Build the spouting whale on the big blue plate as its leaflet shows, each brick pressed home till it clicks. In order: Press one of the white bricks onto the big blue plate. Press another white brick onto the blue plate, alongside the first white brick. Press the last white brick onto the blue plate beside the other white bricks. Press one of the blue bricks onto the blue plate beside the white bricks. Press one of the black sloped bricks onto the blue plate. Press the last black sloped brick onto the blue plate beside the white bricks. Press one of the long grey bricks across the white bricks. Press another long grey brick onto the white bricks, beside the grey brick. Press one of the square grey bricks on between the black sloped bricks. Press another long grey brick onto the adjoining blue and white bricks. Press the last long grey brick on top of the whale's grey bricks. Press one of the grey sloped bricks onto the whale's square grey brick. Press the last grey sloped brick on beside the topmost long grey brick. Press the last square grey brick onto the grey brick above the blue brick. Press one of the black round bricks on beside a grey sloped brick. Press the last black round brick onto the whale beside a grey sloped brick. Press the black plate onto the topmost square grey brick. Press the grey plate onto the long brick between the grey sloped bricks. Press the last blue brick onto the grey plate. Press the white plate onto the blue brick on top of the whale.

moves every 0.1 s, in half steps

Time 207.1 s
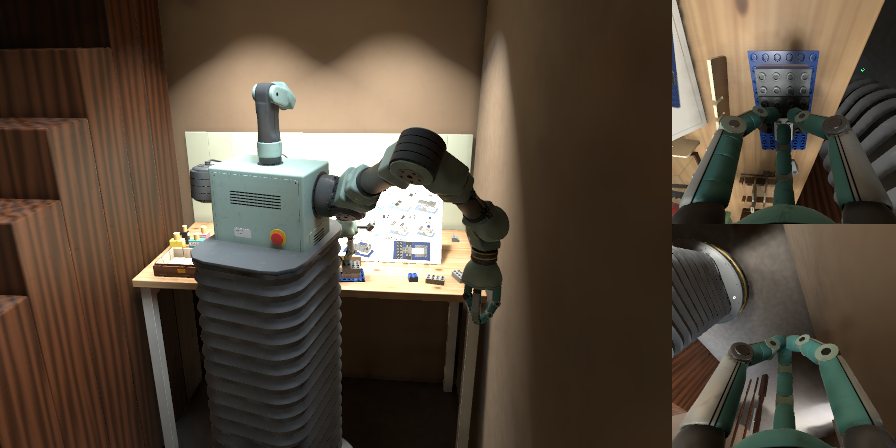C521 R583666524500600500553500415000t500495646i506507647m492506647e537560496 L504690668500600500552500414010t500512647i512493647m488493647e441614693

L503498501t500494500i495503500m505503500
L502498499t500494499i495503499m506503499
L502498499t500495499i494504499m505503499
L504498498t500492496i490506494m510506494
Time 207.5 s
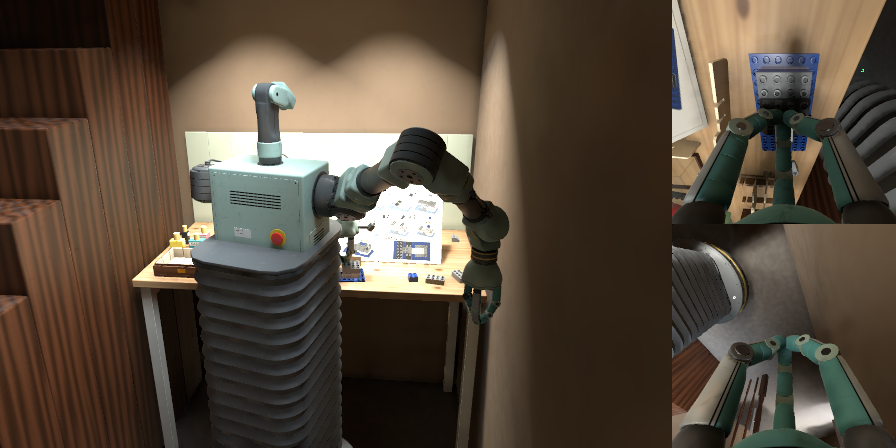C521 R583666524500600500553500415000t500495646i506507647m492506647e537560496 L505690668500600500552500414000t500507647i508495647m493495647e441614693

Lt500496498i494504497m506504497
L501506497t500496498m506504497
L499514498
L497522499
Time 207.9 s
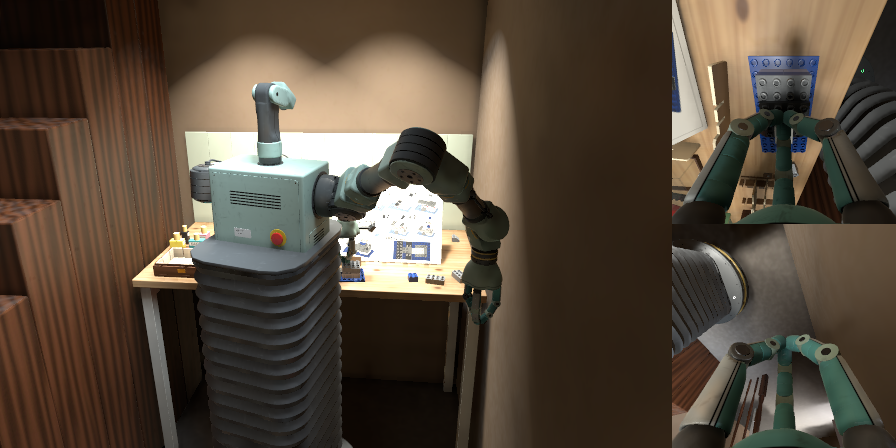C521 R583666524500600500553500415000t500495646i506507647m492506647e537560496 L506691668500600500552500414000t500507647i507496647m494496647e442615692

L497526499
L497534499t500491495i489506493m511507493
L498540501t500481488i476514482m523514482
L496544502t500473480i467520468m533520469
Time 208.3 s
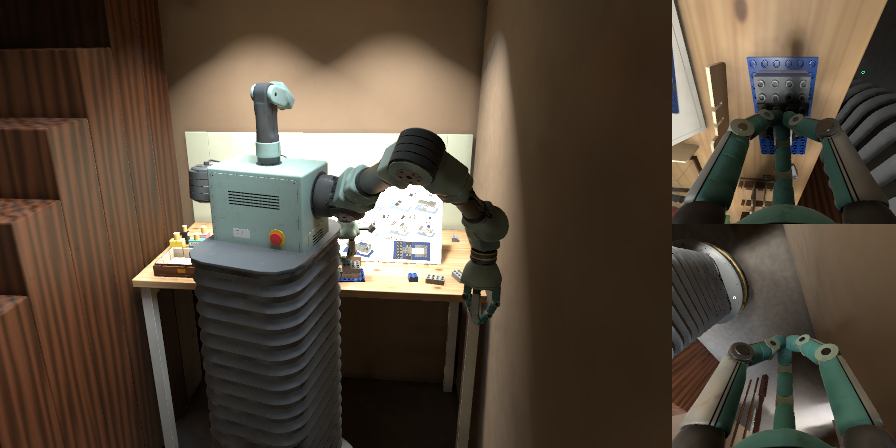C521 R583666524500600500553501415000t500495646i506507647m492506647e538560496 L506691667501600500552500414000t500505645i506496647m495495646e442615692

L496546505t500473481i466520467m533521468
Lt500474482
L494542505
L494530505
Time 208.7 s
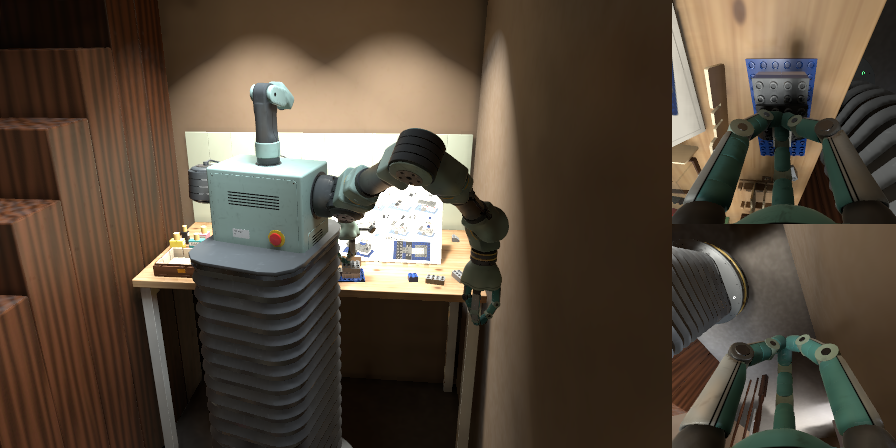C521 R583666523500600501553501415000t500495646i506507647m492506647e538561496 L506691667501600501551500414000t500503644i505496646m496495645e442616692

Ri495496497 L494514505
L494494505
L494476505
L496472505i467520468
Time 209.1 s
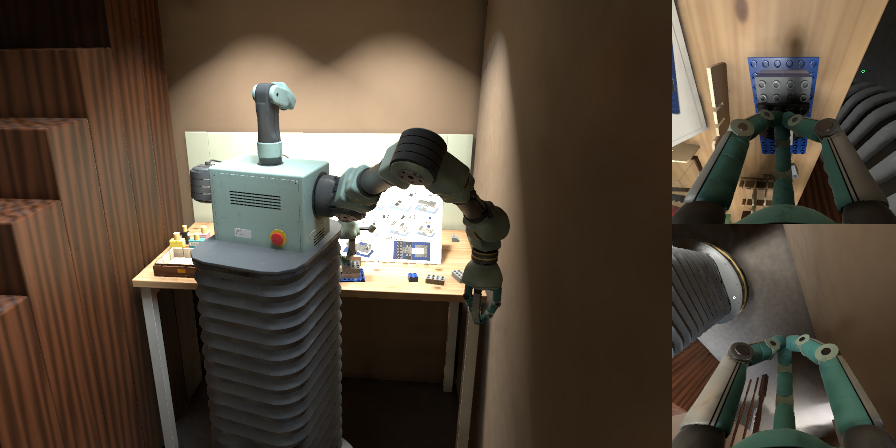C521 R584666524499600500553500415000t500495646i506507647m493506647e538561496 L506690668500600500552500414000t500504645i505496646m495496646e442615692

Lt500474481
L495486496
hold
hold
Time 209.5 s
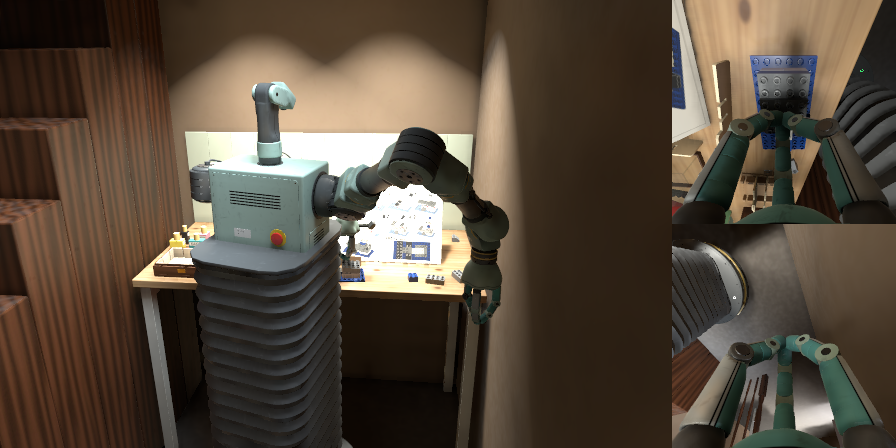C521 R583666524500600500553500415000t500495646i506507647m493506647e537560496 L506688668500600500552500414000t500504645i505496646m496496646e442612693

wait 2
Lt500479485i472516475m527517476
L497498499t500485490i479512484m521513484
Ri495497497 Lt500491494i486508490m513508491
Lt500498498i494503497m505503497
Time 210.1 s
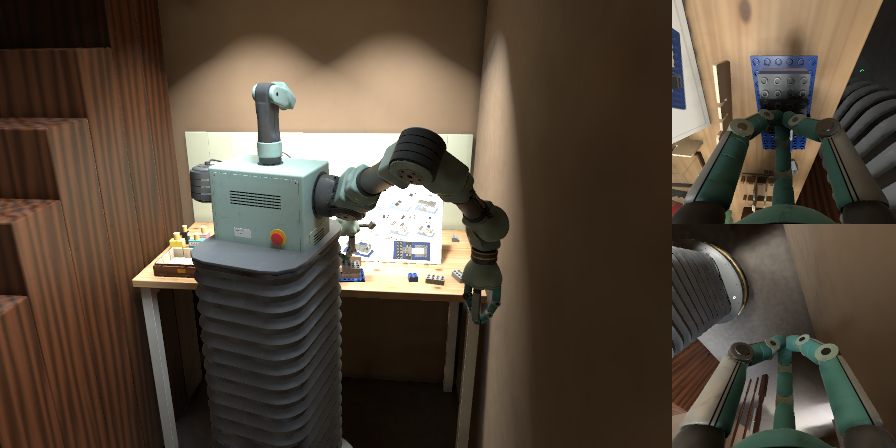C521 R583666524500600500553500415000t500495646i505507647m492506647e537560496 L506688668500600500552500414000t500506646i506496647m495495646e442612693

Lt500499499i497501498m503502498
Lt500499499m503502498
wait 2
Lt500502500i500500499m500500499
L495496498t500519502i514491502m485491502
L493496499t500531502i530482502m469482502
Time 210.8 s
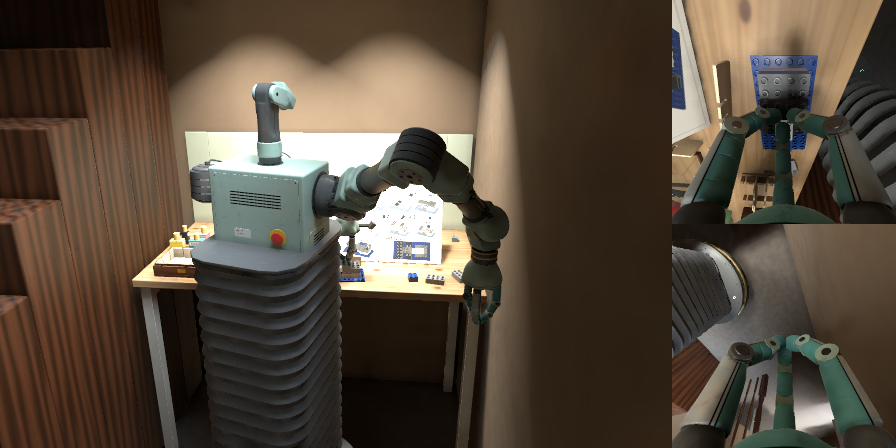C521 R583666524500600500553500415000t500495646i505507647m492506647e537560496 L506688668500600500552500414018t500519647i514491648m487491647e442612693

L491496500t500537500i533481500m466481500
L491496500
L492496497
L492496497t500503499i504498499m496498499e496510500
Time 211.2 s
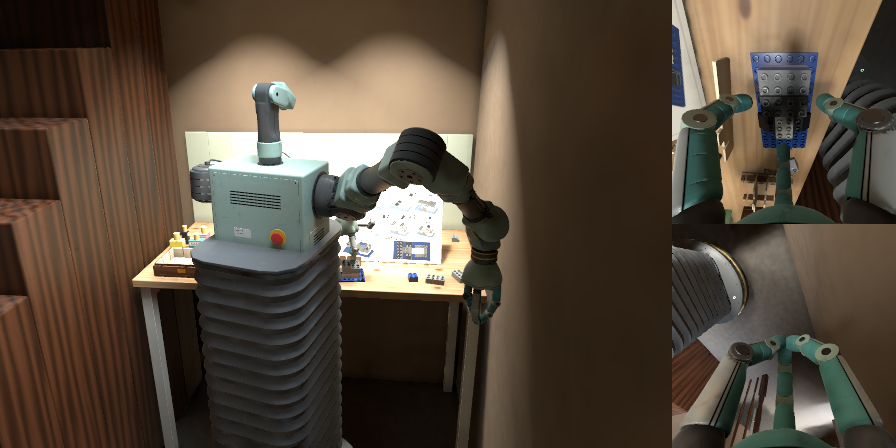C521 R583666524500600500553500415000t500495646i505507647m492506647e537560496 L505688668500600500552500414082t500549647i542475647m458475647e441612693

Le500506500
L493498499
L491498500t500499500i500501500m500501500
hold
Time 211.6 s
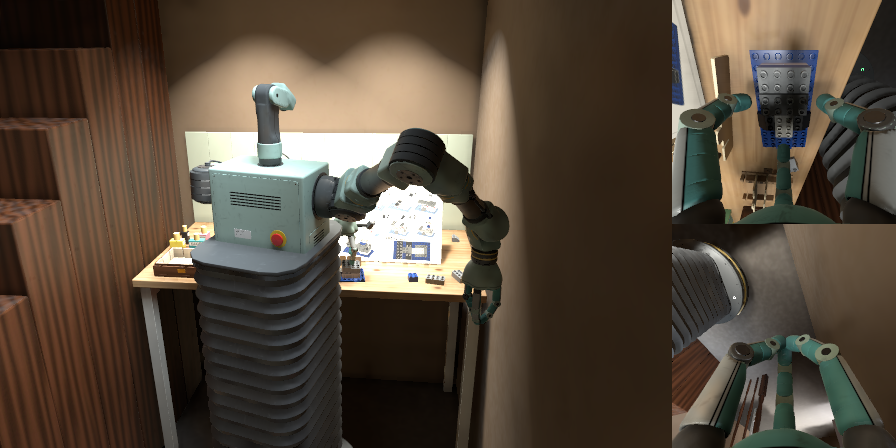C521 R583666524500600500553500415000t500495646i505507647m492506647e537561496 L504688668500600500552500414082t500549646i542476647m458475646e440613693

L493494499
L492496497
L492496497
L492496497
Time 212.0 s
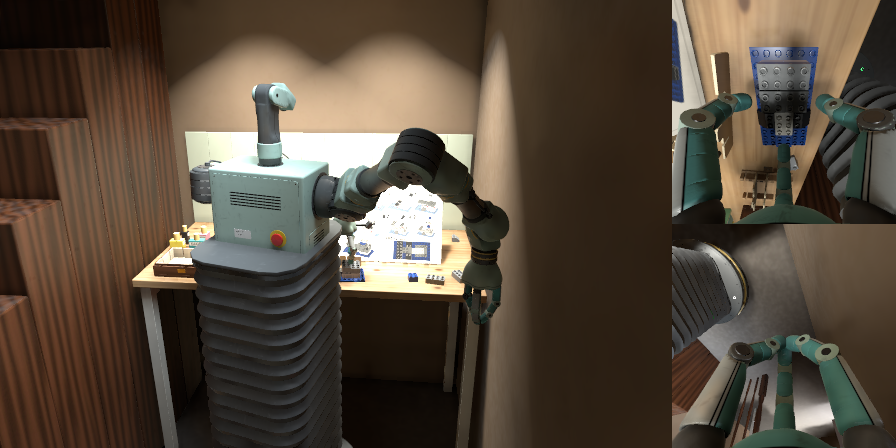C521 R583666524500600500553500415000t500495646i505507647m492506647e537561496 L503688668500600500552500414081t500548646i542476647m458476646e440613694

L493496499
L493498499
L493498499
L492498497
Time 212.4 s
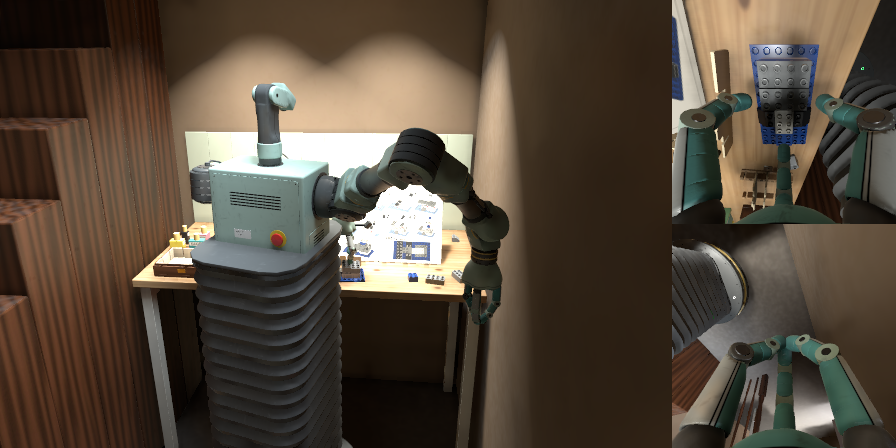C521 R583666524500600500553500415000t500495646i505507647m492506647e537561496 L502687668500600500552500414081t500548646i542476647m458476646e439612694

L492496497
L492496497
L491496500
L493496499
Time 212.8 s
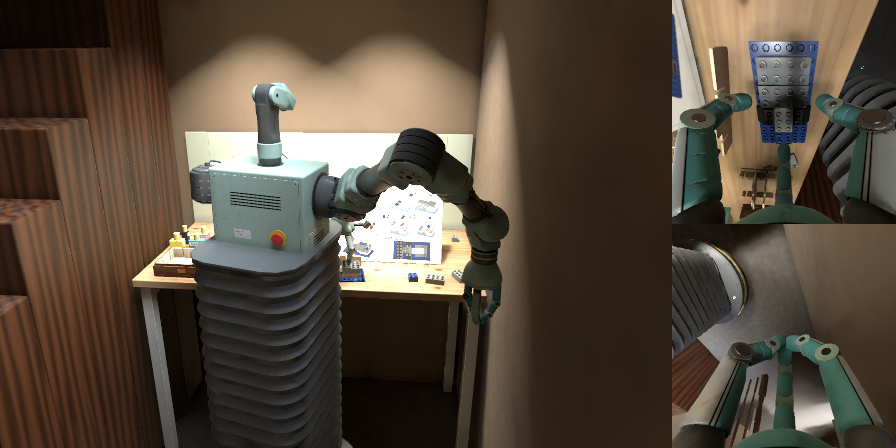C521 R583666524500600500553500415000t500495646i505507647m492506647e537561496 L501687668500600500552500414081t500548646i542476647m458476646e438612694

L493496499
hold
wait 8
Lt500495500i496502500m504502500
L499498498
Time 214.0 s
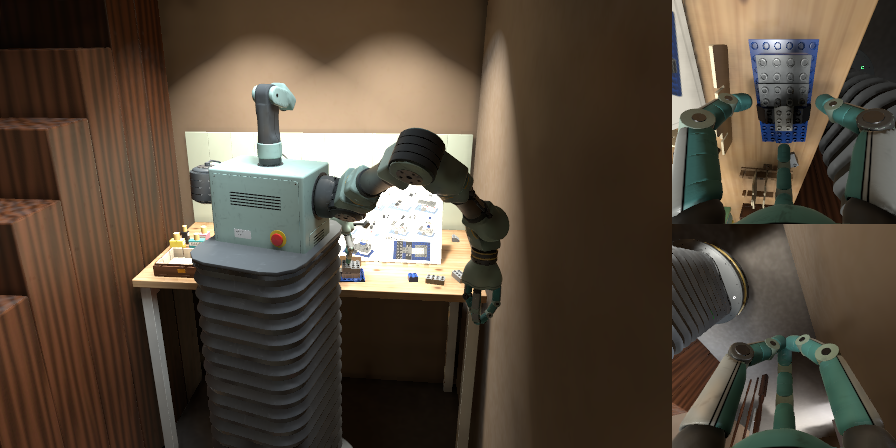C521 R583666524500600500553500415000t500495646i505507647m492506647e537561496 L501687668500600500552500414079t500547646i542476647m458476647e438612694

L500500500t500495500i495502500m504502500
L502500499t500495500i495502500m504503500
L502500499t500495500i496502500m504503500
L502500499t500496500i496503500m504502500
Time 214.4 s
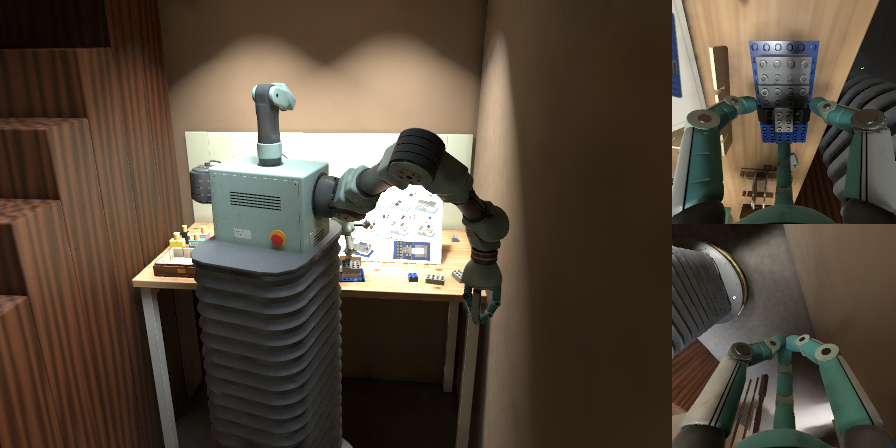C521 R583666524500600500553500415000t500495646i505507647m492506647e537561496 L501687668500600500552500414067t500540646i536479647m463479647e438612694

L502500499t500496500i495503500m504502500
L502500499t500496500m504502500
L502500499t500496500i495503500m504502500
L502500499t500496500i495503500m504502500
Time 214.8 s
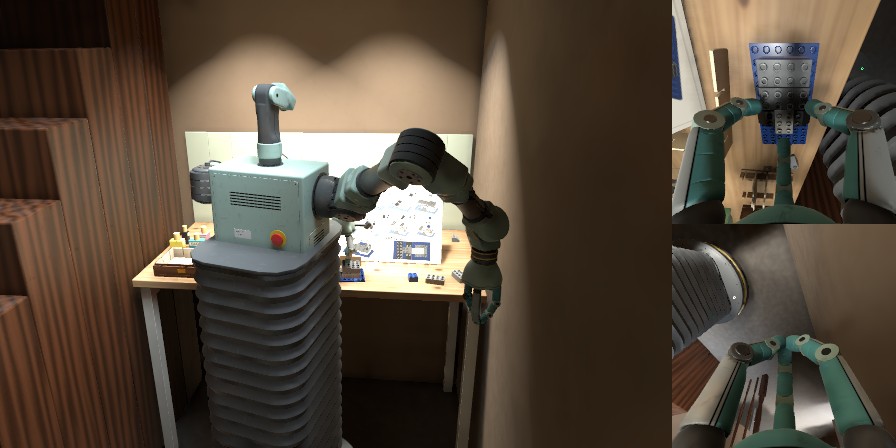C521 R583666524500600500553500415000t500495646i505507647m492506647e537561496 L502688668500600500552500414056t500535646i531482647m468481647e439613694

L502500499t500496500i495503500m504502500
L502500499t500496500i495503500m504503500
L502500499t500496500i495503500m504503500
L502500499t500496500i495503500m504502500
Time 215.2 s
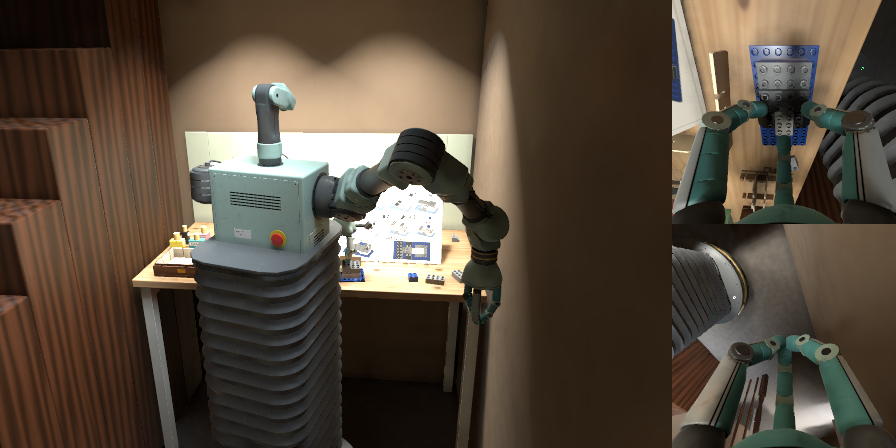C521 R583666524500600500553500415000t500495646i505507647m492506647e537561496 L503688668500600500552500414044t500530646i525486647m472484647e439613694

L502500499t500496500i495503500m504502500
L501500497t500496501i495503500m504502500
L501500497t500496501i495503500m504502500
L502500499t500495500i495503500m504502500
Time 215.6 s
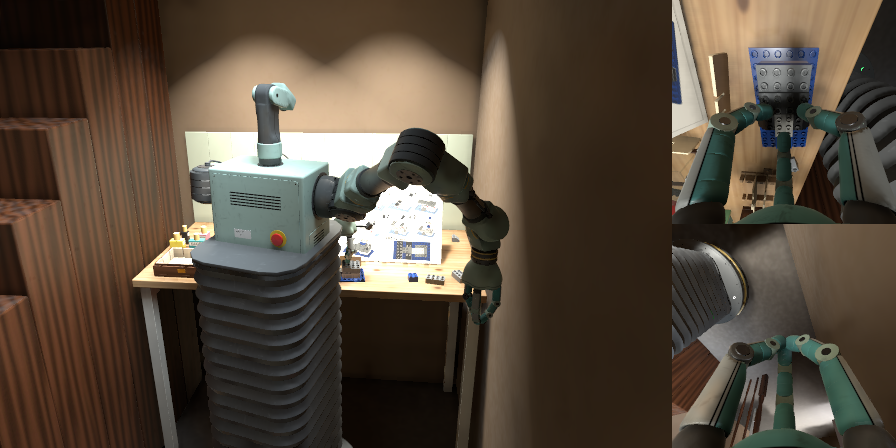C521 R583666524500600500553500415000t500495646i505507647m492506647e537561496 L503689668500600500552500414033t500525647i519489647m477487647e440613693

L502500499t500494500i495503500m504502500
L502500499t500494500i495503500m504503500
L502500499t500495500i495503500m504503500
L502500499t500494500i495503500m504503500
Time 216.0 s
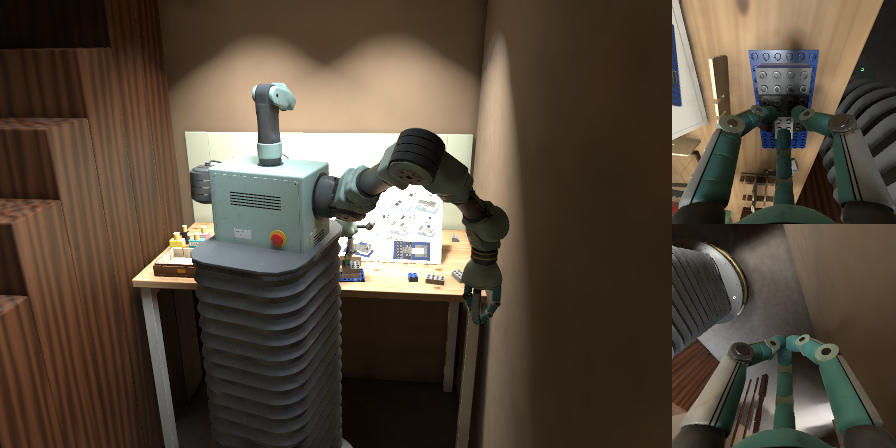C521 R583666524500600500553500415000t500495646i505507647m492506647e537561496 L504689668500600500552500414020t500518647i513492647m482490647e440613693

L502500499t500494500i495503500m505502500
Lt500494500i494503500m505502500
L502500499t500494500i494503500m505502500
L502500499t500494500i494503499m505503500
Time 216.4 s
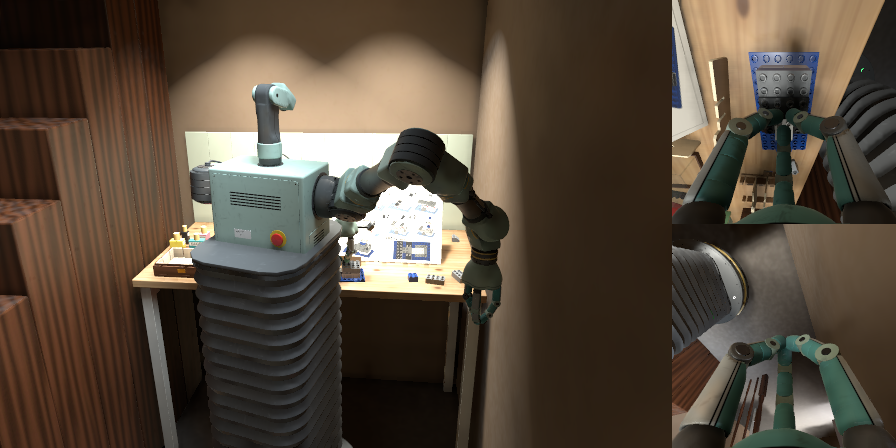C521 R583666524500600500553500415000t500495646i505507647m492506647e537561496 L505689668500600500552500414006t500510647i507496648m487492647e441614693

L502500499t500494500m505503500
L502500499i498502499m505503500
L501508497t500496499m505503500
L499516498m505503500
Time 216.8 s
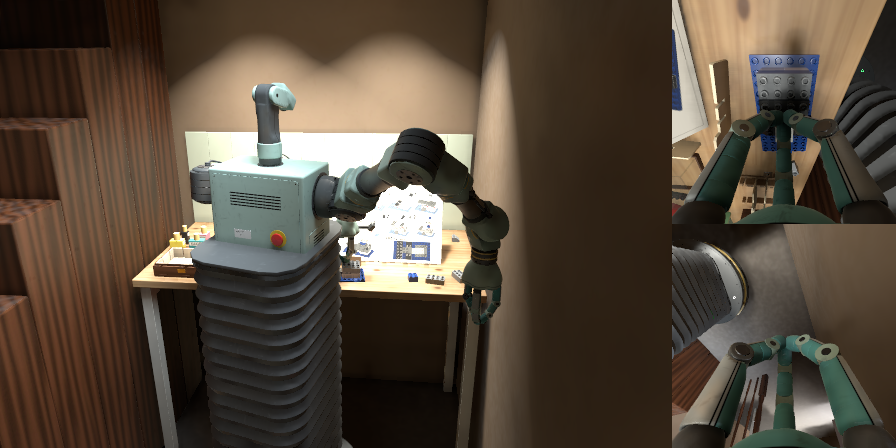C521 R583666524500600500553500415000t500495646i505507647m492506647e537561496 L505690668500600500552500414000t500507648i506495648m492495648e442614693

L497522499t500494497i494505497m504503497
L497526499t500491495i489508493m509506494
L497534499t500481488i477515482m521513483
L496540502t500471479i465522465m533520469
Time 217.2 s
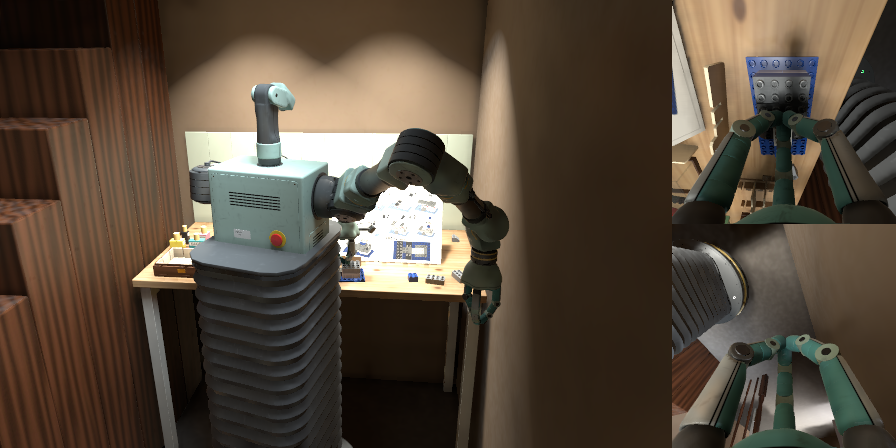C521 R583666524500600500553500415000t500495646i505507647m492506647e537561496 L506692667500600500552500414000t500505646i505495648m494496646e442616692

L495538503t500471479i465522465m533520469
L494540505
L494540505t500473480m532520470
L494538505
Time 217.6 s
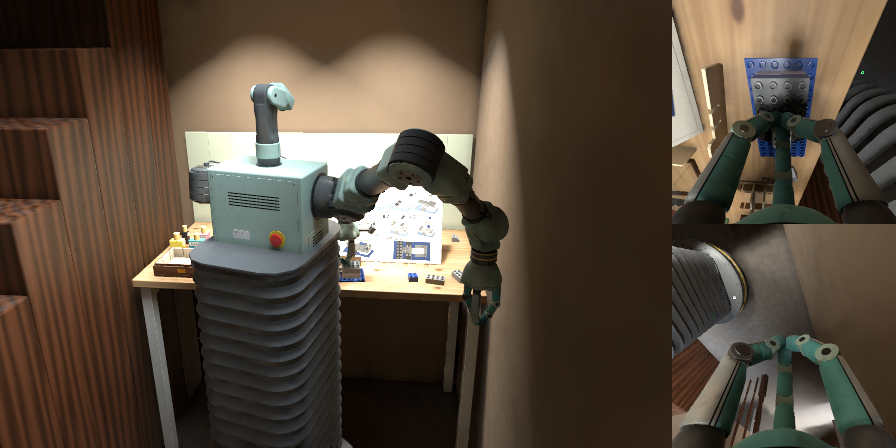C521 R583666523500600500553501415000t500495646i505507647m492506647e538561496 L506692667501600500551499414000t500503645i504495647m494495645e442616692

Rt500503499 L494524505
L494508505
Rt500503498 L494488505
L494470505
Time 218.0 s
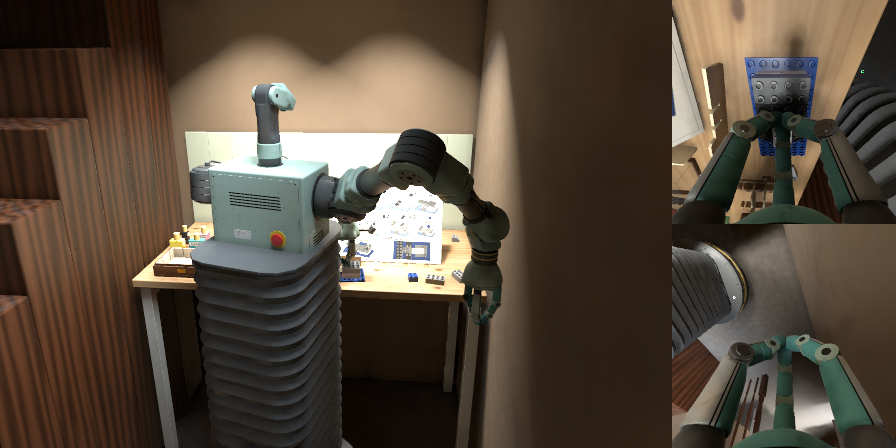C521 R584666524500600500553500415000t500495646i505507647m492506647e537561496 L506692668500600500552500414000t500504646i504495647m494496646e442616692

L493466504
L495470498
hold
hold
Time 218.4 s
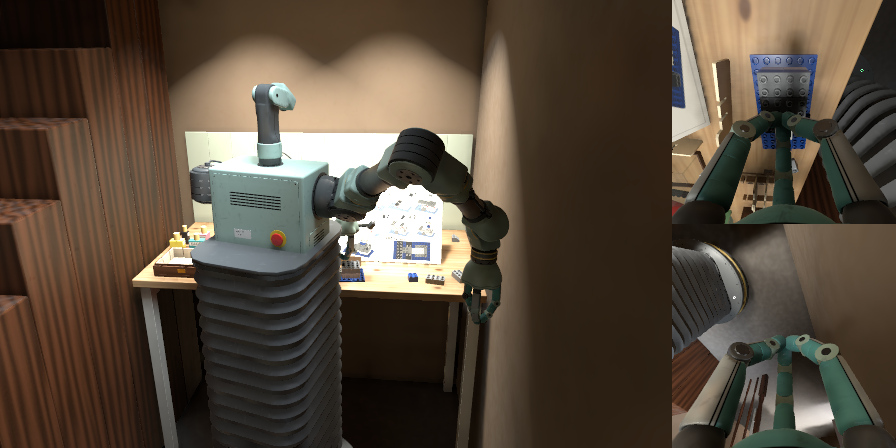C521 R583666524500600500553500415000t500495646i505507647m492506647e537561496 L505688668500600500552500414000t500504646i504495647m494496646e442612693

hold
hold
L488474506t500477483i470519470m528517474
L470454516t500498494i490508488m509506490e467474515
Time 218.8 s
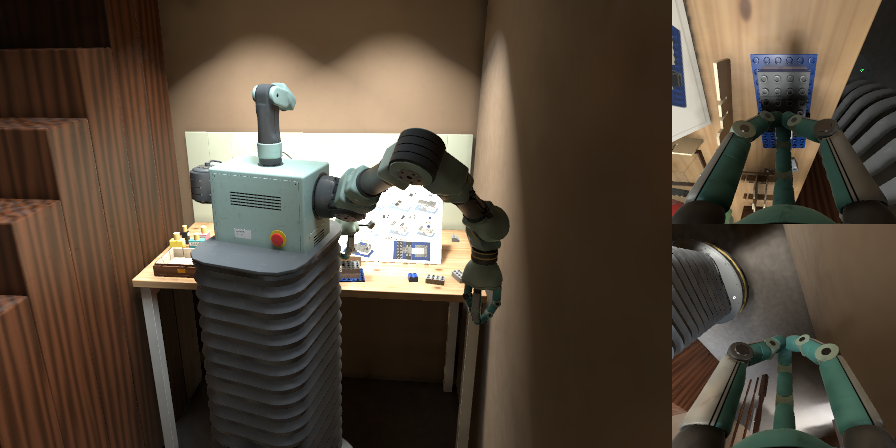C521 R583666524500600500553500415000t500495646i505507647m492506647e537561496 L505688668500600500552500414000t500504646i504495647m494496646e441612693

L433450537t500516499i516493499m485491500e429472528
L397468558t500528501i525486501m476486502e392480536
L371488576t500526503m478486504e364486537
L359502584m487492502e356488530
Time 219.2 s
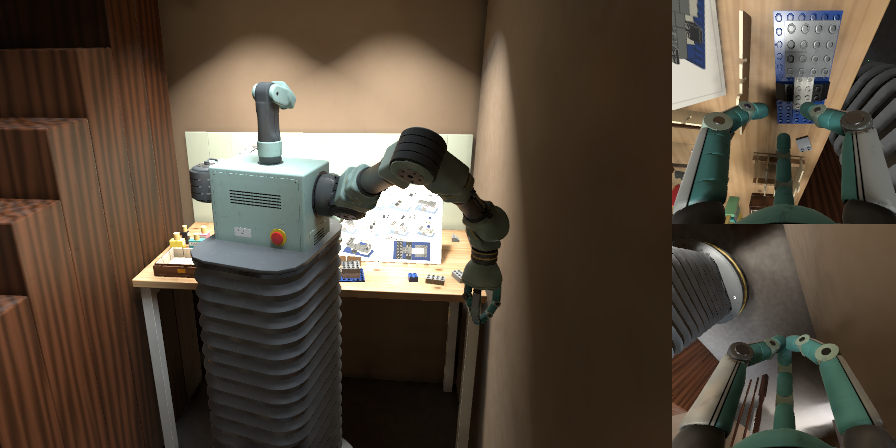C521 R583666524500600500553501415000t500495646i505507647m492506647e538560496 L489682678500600500552500414046t500532646i526484647m473484647e426608698

L356506586500502500500t500505500i505497500
L356508584t500501500m499499500
L356506584
L356506584t500499500i500501500m500501500
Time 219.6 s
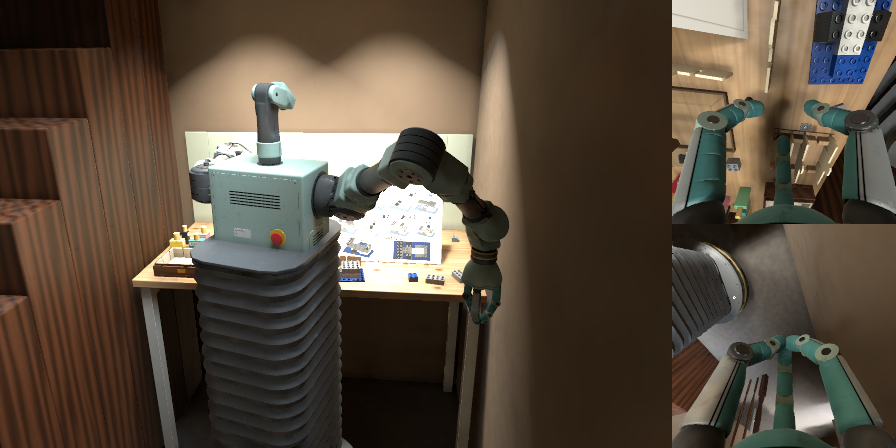C521 R583666524500600500553500415000t500495646i505507647m492506647e538561496 L469683690500600500551500414052t500534646i529482647m471482647e402606701

L355508585
Rt500504499 L355508585m501501500
L355506585
L355506585
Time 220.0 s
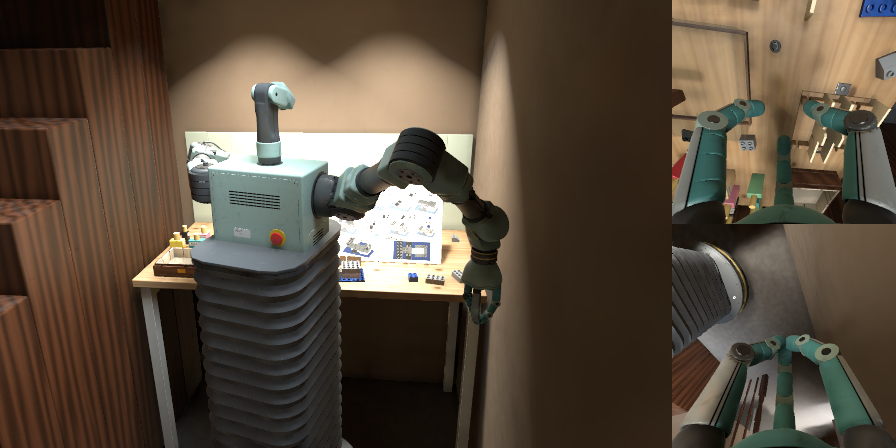C521 R583666524500600500553500415000t500495647i505507647m492506647e538561496 L443685706500600500551500414050t500533646i529483647m471483647e379604697

L355506585
L358508583500502500500
L369508577
Rt500503498 L387510565
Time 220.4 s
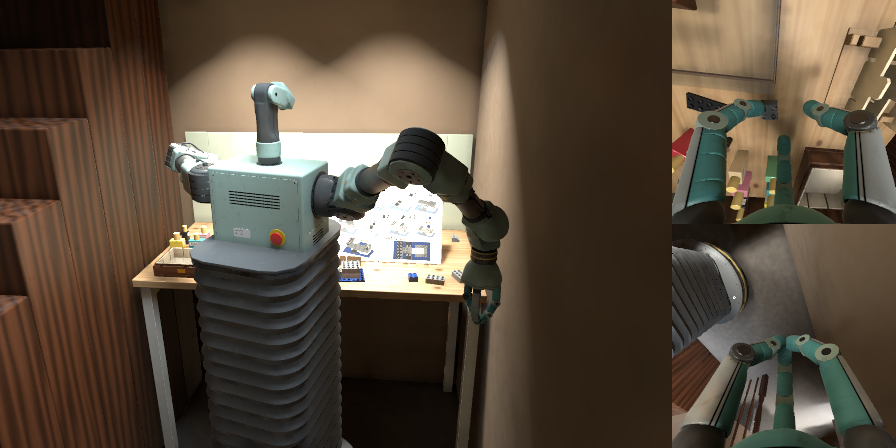C521 R583666524500600500553500415000t500495647i505507647m492506647e538561496 L421686719501600500550499414050t500533646i529483647m472484647e362604690

L420518546
L451528528501500502500
L477526512
L491518505
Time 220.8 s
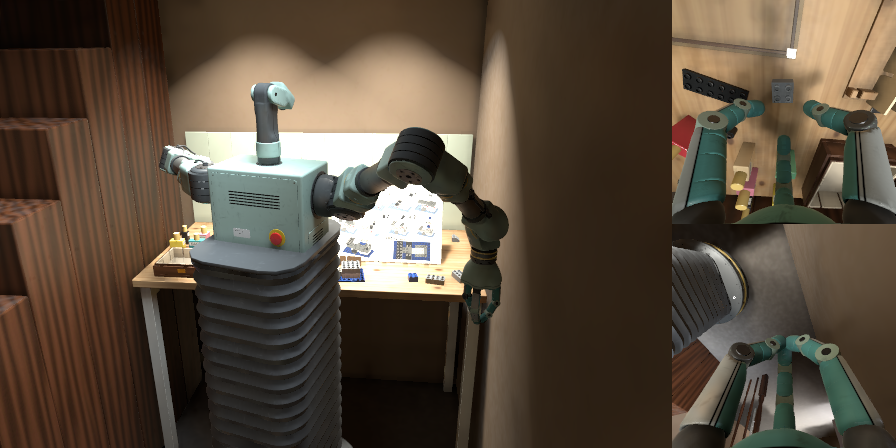C521 R583666524500600500553500415000t500495646i505507647m492506647e538561496 L412690724500600500550500414050t500533646i529483647m472484647e358605688

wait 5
L499498498
hold
L500498496
hold
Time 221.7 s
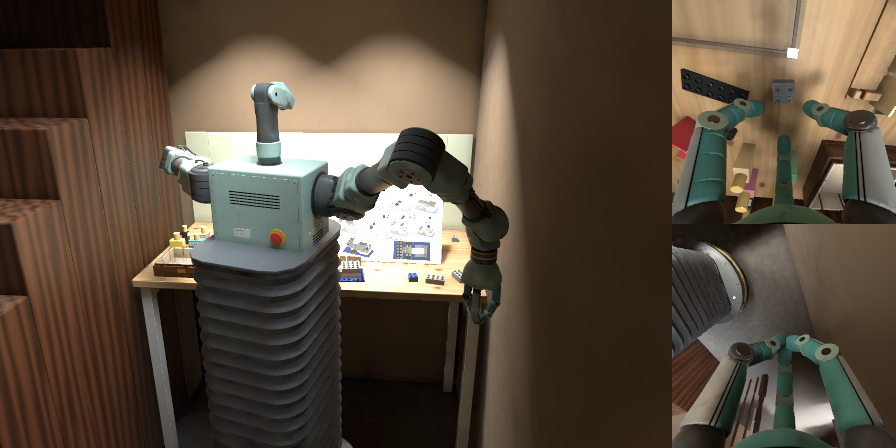C521 R583666524500600500553500415000t500495646i505507647m492506647e538561496 L412691725500600500550500414050t500533646i529483647m472484647e358606688

hold
hold
hold
L502508499
L504518498
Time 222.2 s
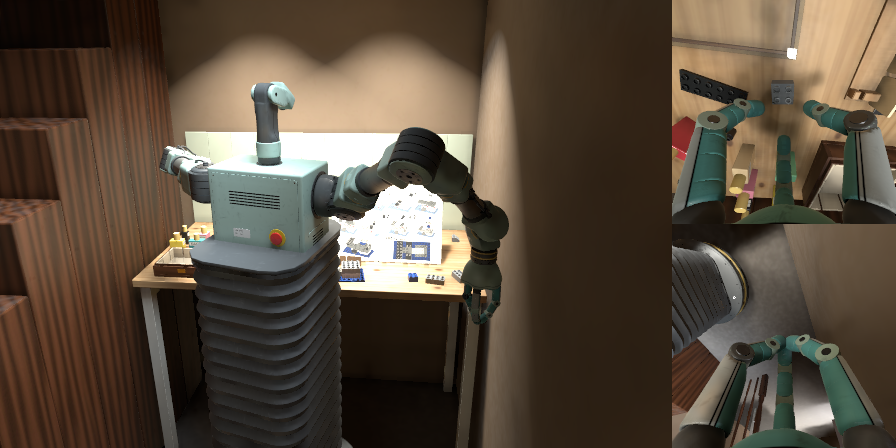C521 R583666524500600500553500415000t500495646i505507647m492506647e538561496 L412691724500600500550500414050t500533646i529483647m472484647e358606688

L504532500
L504540500
L502544499
L501540497
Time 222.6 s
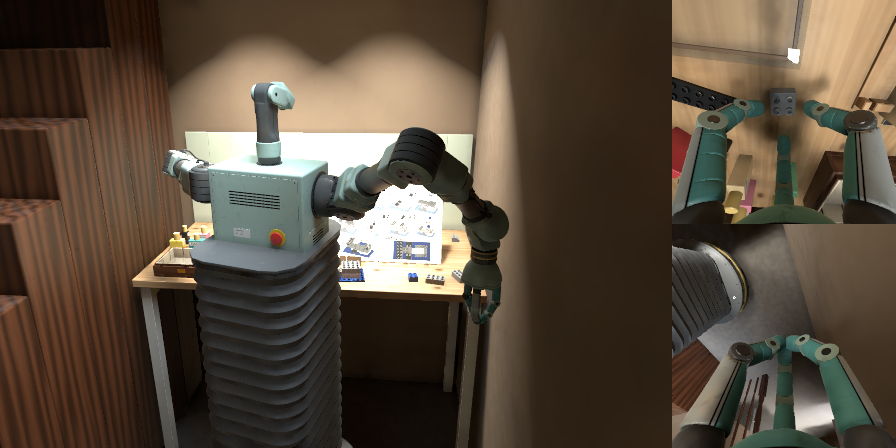C521 R583666524500600500553500415000t500495646i505507647m492506647e538561496 L413698724500600500550500414050t500533646i529483647m472484647e360609689

L499532498
L499522498
L499512498
L499506498
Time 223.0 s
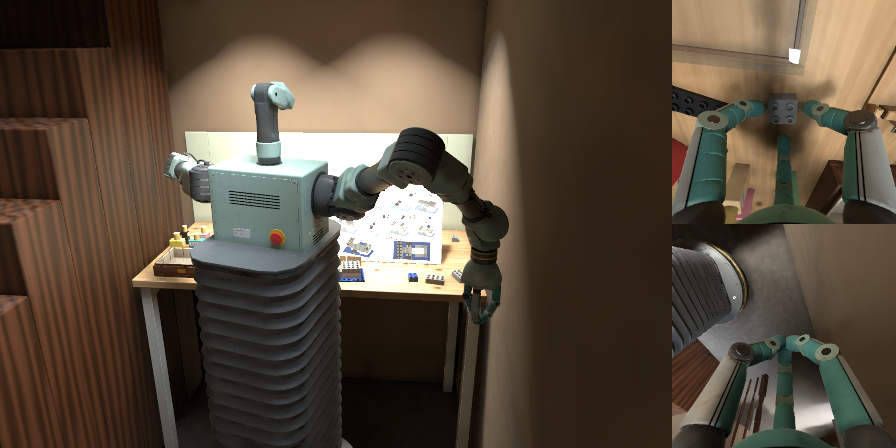C521 R583666524500600500553500415000t500495646i505507647m492506647e538561496 L413702724500600500550500414050t500533646i529483647m472484647e361612689

hold
hold
hold
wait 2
Lt500492500i492505500m508505500
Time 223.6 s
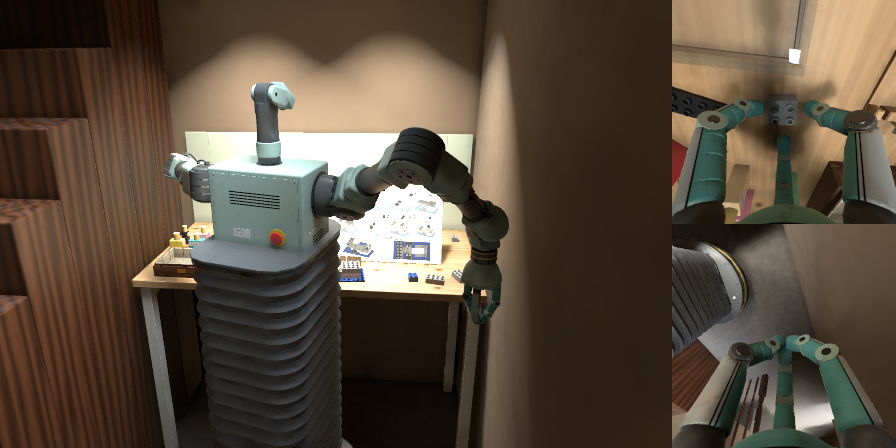C521 R583666524500600500553500415000t500495646i505507647m492506647e538561496 L413703724500600500550500414049t500533646i528483647m472484647e361612689

Lt500489500i489507500m511506500
Li493504499m504502499
Lt500497499i494503498m505503498
Lt500496498i494505496m505503497
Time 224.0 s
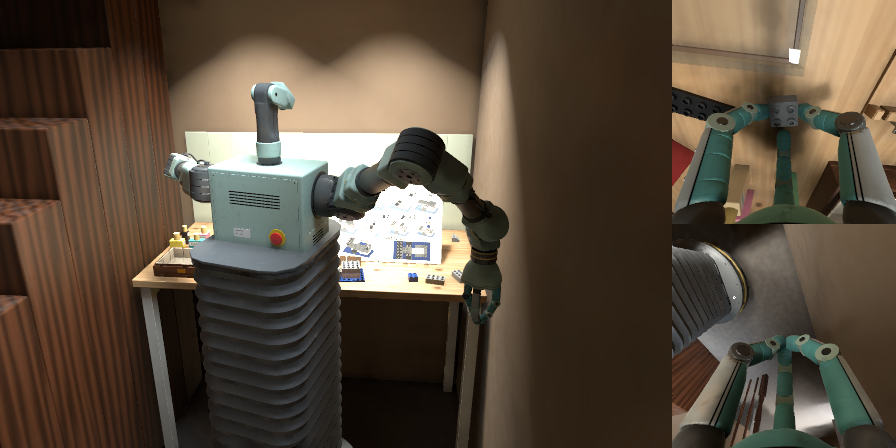C521 R583666524500600500553500415000t500495646i505507647m492506647e538561496 L413703724500600500550500414033t500525647i521486647m480488646e361612689

Lt500495498i493506497m507504498
L499494498i495506498
L499490498t500494498
L499482498
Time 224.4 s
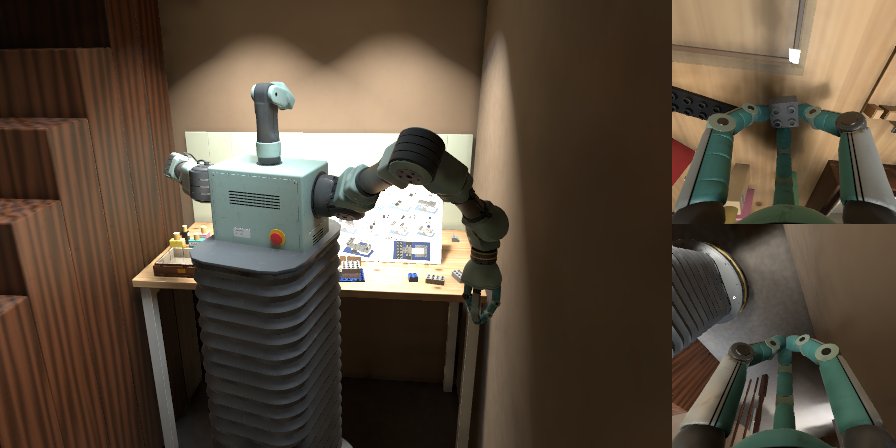C521 R583666524500600500553500415000t500495646i505507647m492506647e538561496 L413702724500600500550500414027t500525646i520486647m486492644e361612689

L499476498
L499470498
L500468500i496507497
L499472498
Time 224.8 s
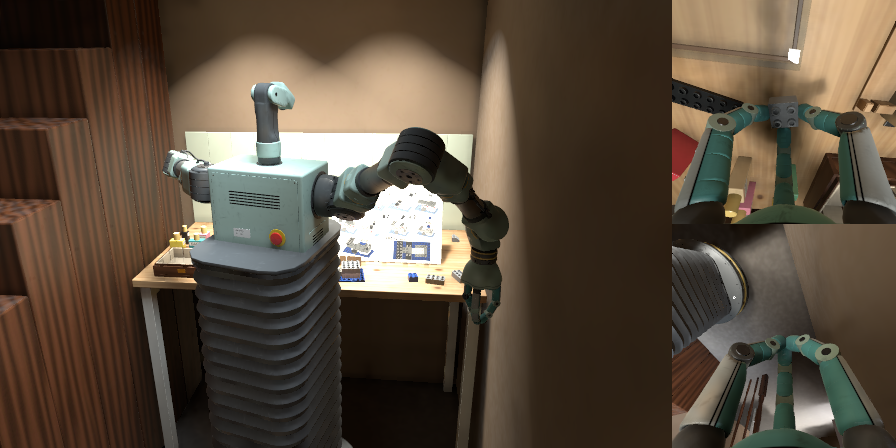C521 R583666524500600500553500415000t500495646i505507647m492506647e538561496 L413698724500600500550500414027t500525646i520486646m486492644e360610689

L499482498
hold
hold
Li496508498
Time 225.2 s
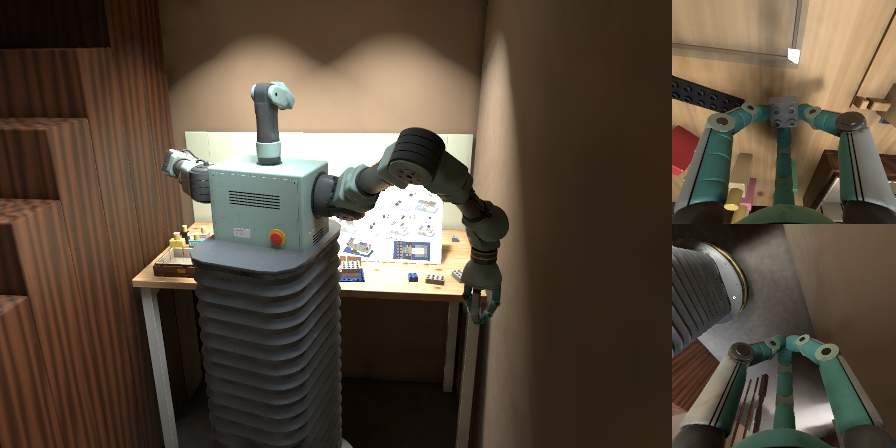C521 R583666524500600500553500415000t500495646i505507647m492506647e538561496 L413696724500600500550500414027t500525646i520487646m486492644e360609689

hold
L499492498
L501468497
L508438494
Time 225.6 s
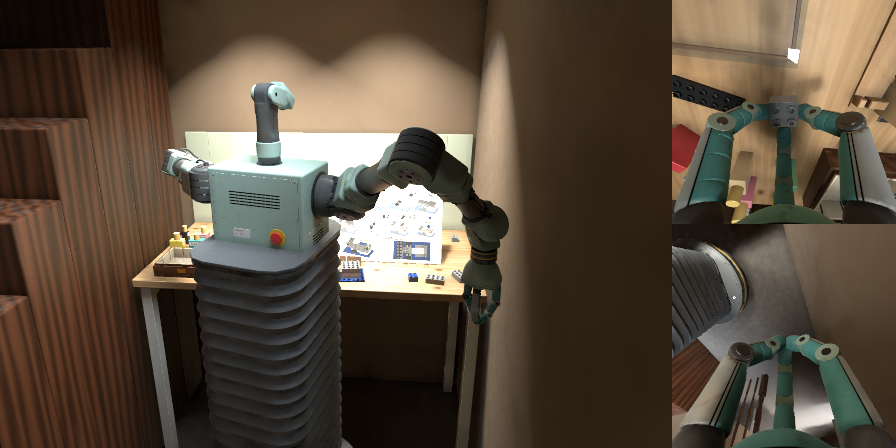C521 R583666524500600500553500415000t500495646i505507647m492506647e538561496 L413694724500600500550500414027t500525646i521487647m486492644e360608689

L531410477
L559400458
L590416435
L611440420
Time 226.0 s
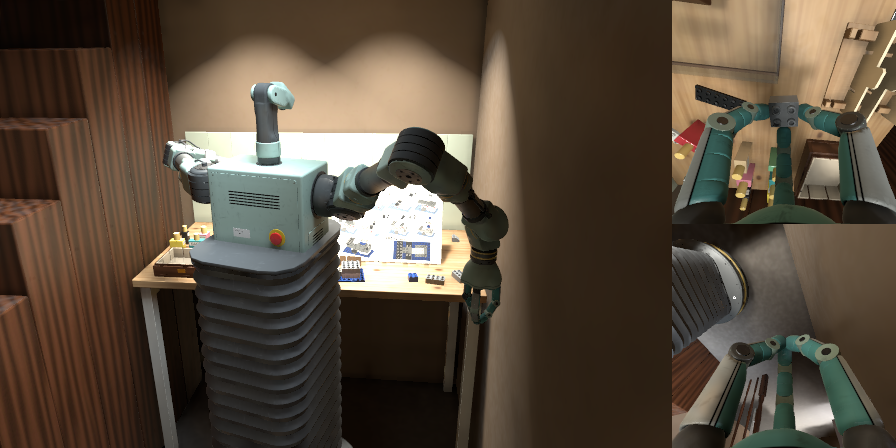C521 R583666524500600500553500415000t500495646i505507647m492506647e538561496 L423680717500600500550500414027t500525646i521487647m486492644e361601689

L625468410
L630488408
L631504405
L633510404499498498500
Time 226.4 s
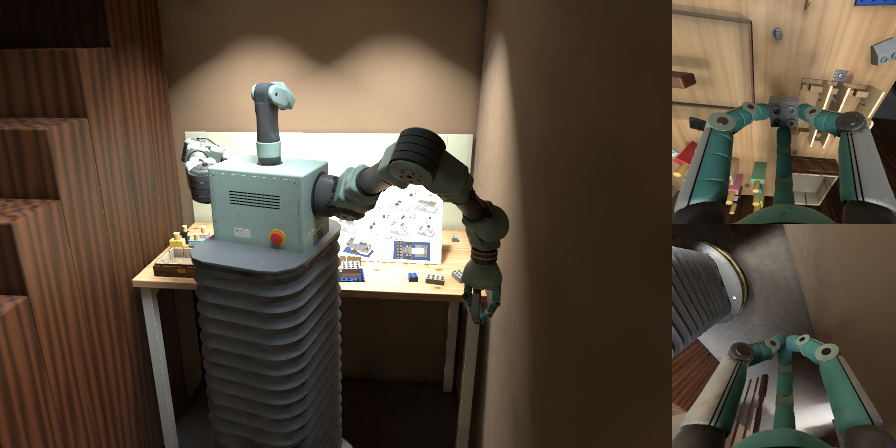C521 R583666524500600500553500415000t500495646i505507647m492506647e538561496 L445678703499600500550500414027t500525646i521487647m486492644e375601696

L633514404
L633514404
L631514405
L631514405
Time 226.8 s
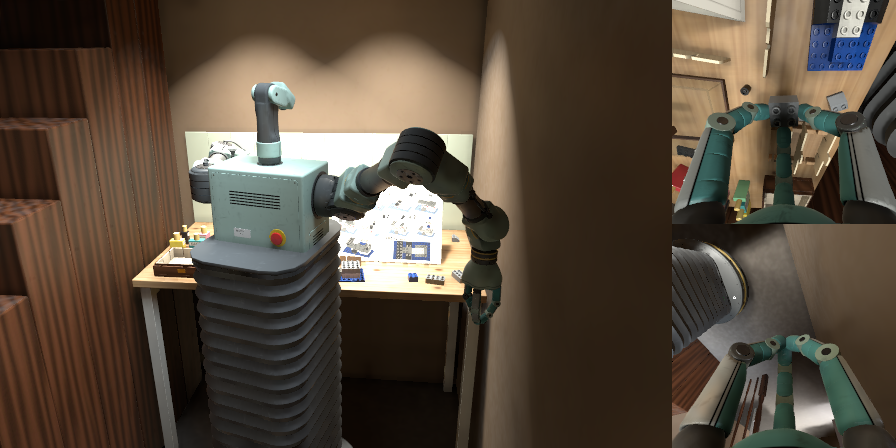C521 R583666524500600500553500415000t500495646i505507647m492506647e538561496 L467681688500600500551500414027t500525646i521487647m486492644e397604700

L631514405
L629514406
L618514414
L599516426
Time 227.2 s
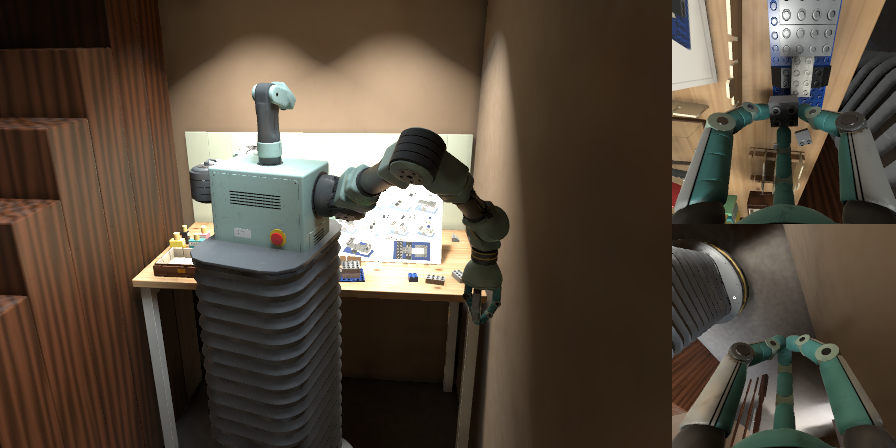C521 R583666524500600500553500415000t500495646i505507647m492506647e538561496 L488683673500600500551500414027t500525646i521487647m486492644e421608699

L568524449
L539530471
L516526487
L503518494
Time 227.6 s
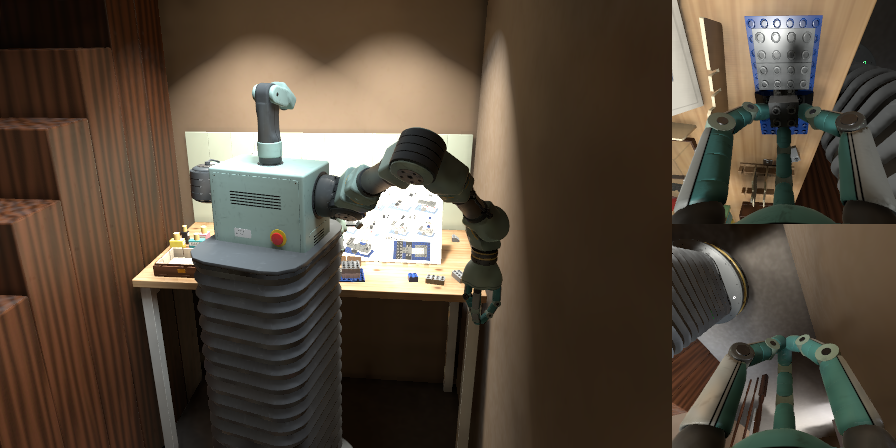C521 R583666524500600500553500415000t500495646i505507647m492506647e537560496 L495688668500600500551500414027t500525646i521487647m486492644e432613696

hold
hold
hold
hold
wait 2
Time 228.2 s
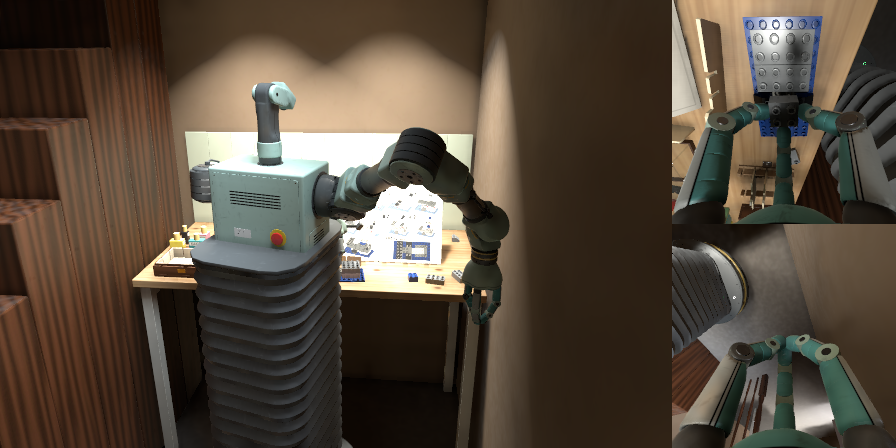C521 R583666524500600500553500415000t500495646i505507647m492506647e537560496 L495689668500600500551500414027t500525646i521487647m486492644e432613696

L497498499500498500500
hold
hold
hold
L496502500500504500500
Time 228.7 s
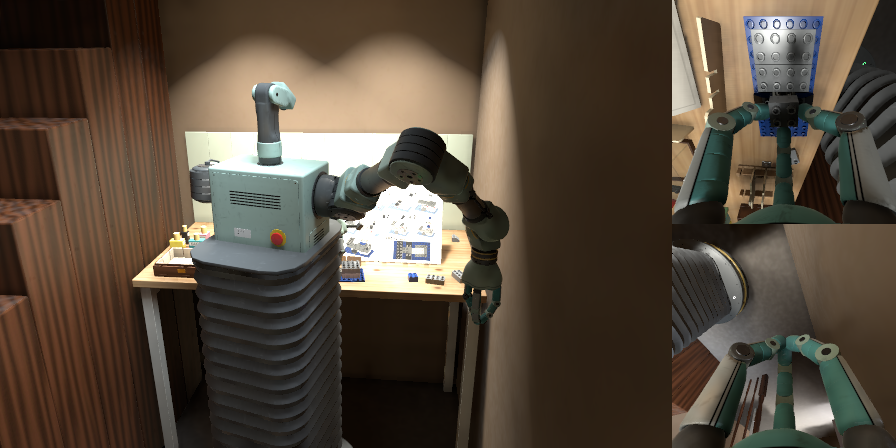C521 R583666524500600500553500415000t500495646i505507647m492506647e538560496 L495689668500600500552500414027t500525646i521487647m486492644e433613696

L494508501500506500500
L494516501
L496520500
L496522500
